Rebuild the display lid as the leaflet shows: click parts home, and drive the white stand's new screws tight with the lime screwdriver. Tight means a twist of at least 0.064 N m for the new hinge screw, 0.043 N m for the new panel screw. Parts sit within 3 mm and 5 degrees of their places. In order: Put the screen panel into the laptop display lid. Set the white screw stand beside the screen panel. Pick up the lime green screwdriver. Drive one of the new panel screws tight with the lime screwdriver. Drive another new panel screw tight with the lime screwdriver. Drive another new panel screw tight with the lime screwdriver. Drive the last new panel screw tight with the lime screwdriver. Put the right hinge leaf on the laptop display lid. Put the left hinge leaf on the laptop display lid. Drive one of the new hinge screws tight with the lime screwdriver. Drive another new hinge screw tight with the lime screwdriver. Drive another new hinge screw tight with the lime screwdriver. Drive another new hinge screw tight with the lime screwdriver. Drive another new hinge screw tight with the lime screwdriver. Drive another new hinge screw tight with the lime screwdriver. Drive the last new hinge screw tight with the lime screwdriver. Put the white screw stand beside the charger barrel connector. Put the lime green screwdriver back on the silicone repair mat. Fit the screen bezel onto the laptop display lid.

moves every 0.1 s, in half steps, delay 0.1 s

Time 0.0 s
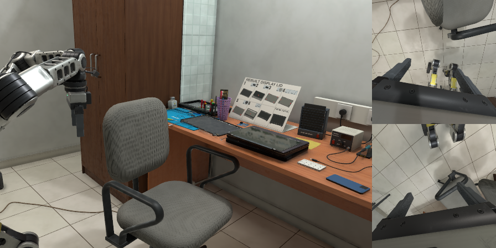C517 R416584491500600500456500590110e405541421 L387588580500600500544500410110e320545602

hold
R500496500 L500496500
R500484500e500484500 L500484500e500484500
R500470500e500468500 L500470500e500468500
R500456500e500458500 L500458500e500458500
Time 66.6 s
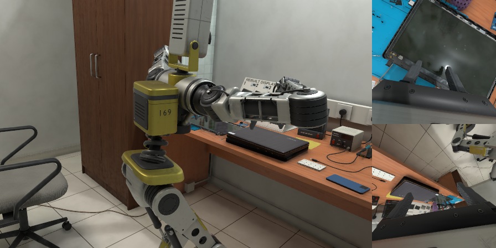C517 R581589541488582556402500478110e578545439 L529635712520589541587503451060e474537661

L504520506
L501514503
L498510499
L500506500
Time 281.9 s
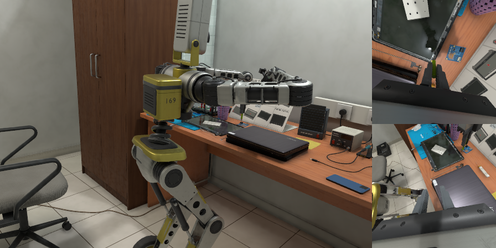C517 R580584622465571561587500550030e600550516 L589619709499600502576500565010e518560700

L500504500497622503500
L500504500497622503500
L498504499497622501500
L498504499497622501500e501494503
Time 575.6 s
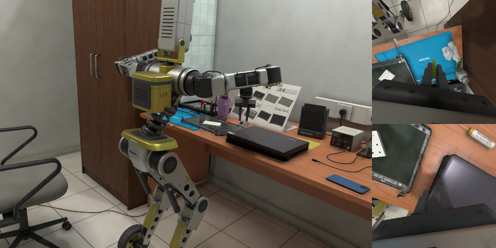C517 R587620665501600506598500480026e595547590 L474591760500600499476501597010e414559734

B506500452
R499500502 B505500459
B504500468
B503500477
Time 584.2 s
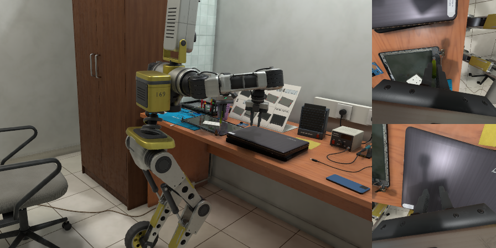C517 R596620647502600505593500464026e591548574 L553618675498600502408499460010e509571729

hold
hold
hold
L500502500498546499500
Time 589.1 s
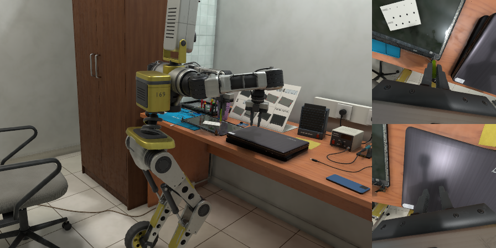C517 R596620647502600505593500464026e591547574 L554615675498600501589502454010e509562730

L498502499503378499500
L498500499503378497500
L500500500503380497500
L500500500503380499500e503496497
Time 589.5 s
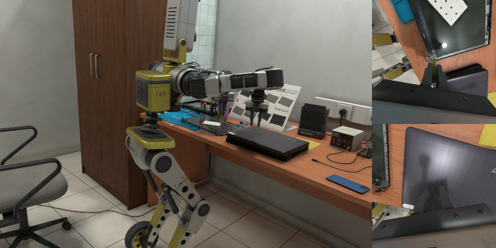C517 R596620647502600505593500464026e591547574 L553615675498600501591501541010e509563731

L501500498503380499500
L501498498503380499500
L500500500503380499500
L500500500503378499500
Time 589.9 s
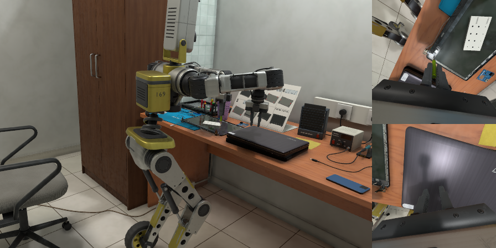C517 R595620647502600505593500464026e591547574 L553615675498600501525499597010e509562730

L500500500503378497500
L500500500503380497500
L500500500503380499500
L502500501503380499500
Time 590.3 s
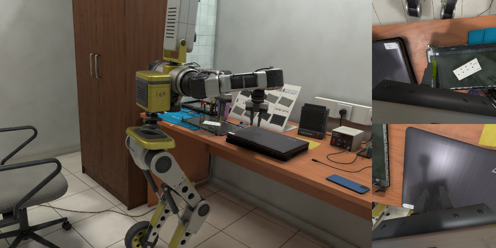C517 R596620647502600505593500464026e591547574 L553615675498600501431498572010e509563730

L503500499503380499500
L500500500503380499500e500500500
L500500500503378499500
L500500500503386499500
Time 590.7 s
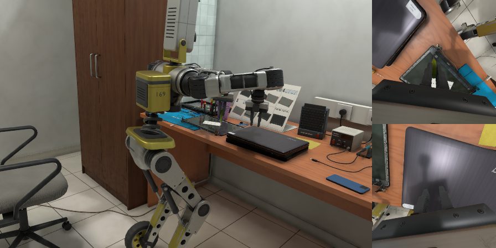C517 R596620647502600505593500464026e591547574 L554615675498600502400498502010e509564730

L500500500501430498500
L500500500500474500500
hold
hold
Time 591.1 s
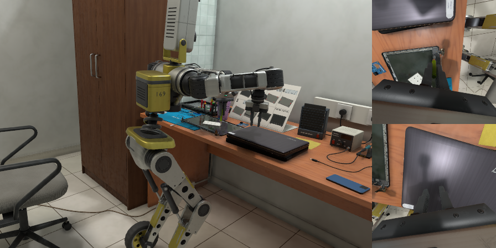C517 R596620647502600505593500464026e591547574 L554615675498600501408499460010e509564730

hold
L500508500500502500500
L498516499500504500500
L498518499
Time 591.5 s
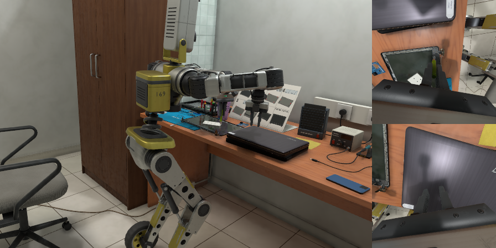C517 R596620647502600505593500464026e591547574 L553617675498600501408498461010e509565730

L500514500
L500510500
L500506500
L500504500
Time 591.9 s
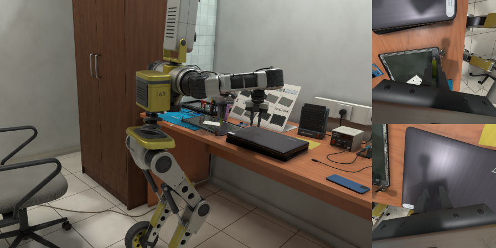C517 R596620647502600505593500464026e591547574 L553619675498600501408498461010e509566730

L500504500500508500500
L500504500500550500500
L500504500497594501500
L499504502497616501500
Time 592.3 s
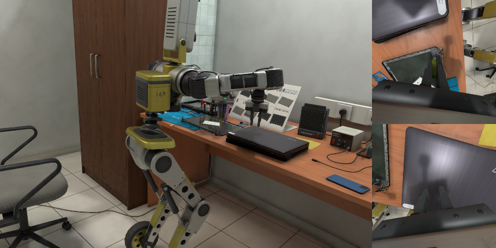C517 R595620647502600505593500464026e591547574 L553619675498600502400498496010e509566730

L500504500497622501500
L500504500497622501500
L500504500497622501500e499492502
L500504500496622501500
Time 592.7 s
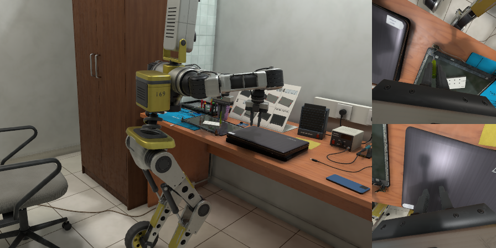C517 R595620647502600505593500464026e591547574 L553619675497600502435497576010e509564730

L500504500496622501500
L500504500496622501500
L500504500497622501500
L500504500497622501500
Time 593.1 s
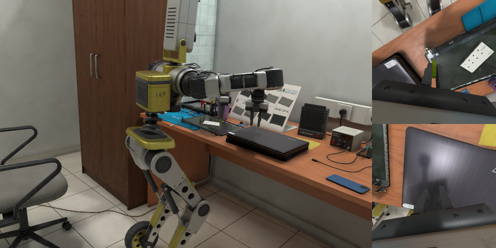C517 R595620647502600505593500464026e591547574 L553619675498600502518498598010e509563730

L500504500496622501500
L500504500495622502500
L500504500497622503500
L501504498497622503500
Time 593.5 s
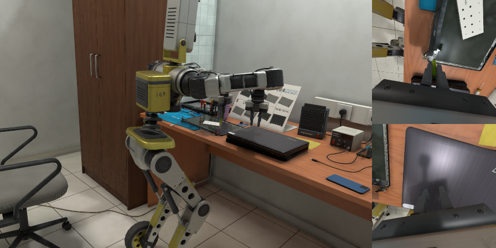C517 R596620647502600505593500464026e591547574 L553619675498600502588501547010e509563730

L500504500497622503500e499490502
L500504500495622502500
L501504498495622502500
L501504498497622501500
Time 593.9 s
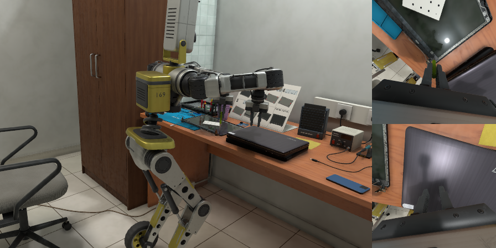C517 R595620647502600505593500464026e591548574 L553619675498600502592502460010e509561730

L499504497497622501500
L500504500497622503500
L500504500497622503500
L500504500497622503500
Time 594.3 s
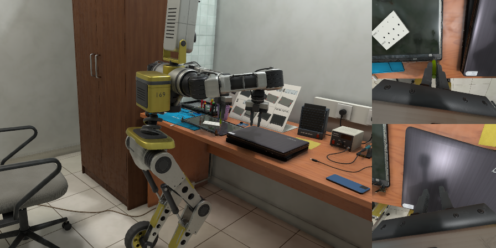C517 R596620647502600505593500464026e591548574 L554619675498600501526502403010e509561730

L499504497497622501500
L499504497497622501500
L501504498497614501500
L500504500499572502500
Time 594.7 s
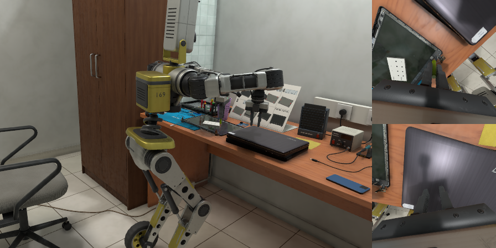C517 R595620647502600505593500464026e591548574 L553619675498600501442500419010e509561730

L500504500499528502500
hold
hold
hold
L500500500500488500500
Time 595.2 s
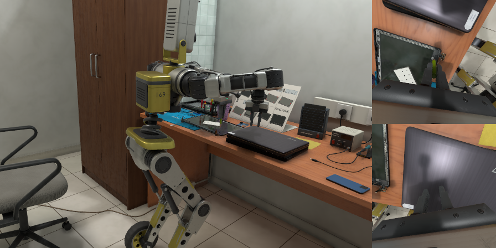C517 R595620647502600505593500464026e591548574 L554619675498600501432500426010e509561730

L500494500501474498500e500490500
L500494500501446498500
L498496499503418499500
L500500500503398499500
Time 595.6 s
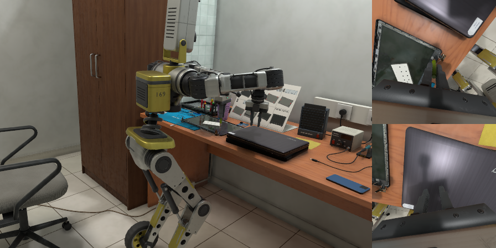C517 R596620647502600505593500464026e591547574 L553618675498600501457501410010e509560730

L500500500501386498500
L500500500501380498500
L499500502503380499500
L500500500503380499500
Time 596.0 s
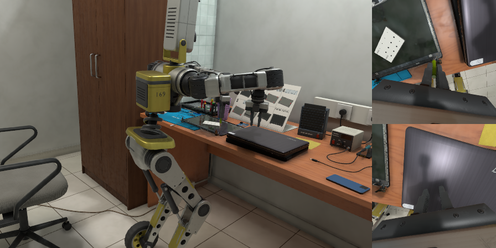C517 R596620647502600505593500464026e591547574 L553618675498600501539502408010e509561730

L498500499503380499500e500498500
L498500499503380499500
L500500500503380497500
L500500500503380497500
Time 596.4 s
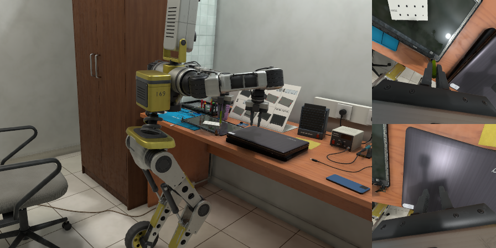C517 R596620647502600505593500464026e591547574 L553618675498600501596502473010e509561730

L500500500503380499500
L500500500503380499500e499496502
L500500500503378499500
L500498500503378497500
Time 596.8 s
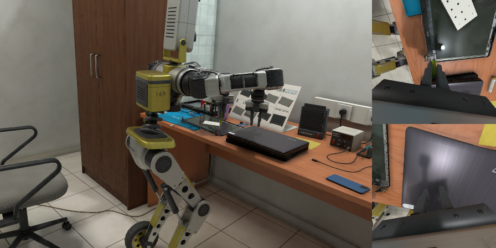C517 R595620647502600505593500464026e591548574 L553618675498600502581501559010e509561730

L500500500503380497500
L498502499503380499500
L501500498503380499500
L501500498503380499500
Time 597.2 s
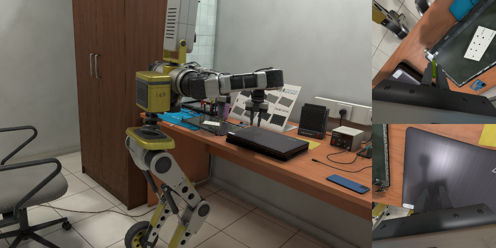C517 R596620647502600505593500464026e591548574 L553618675498600502504499600010e509562730

L501500498503380497500
L500500500503378497500
L500500500503378499500
L502500501503380499500
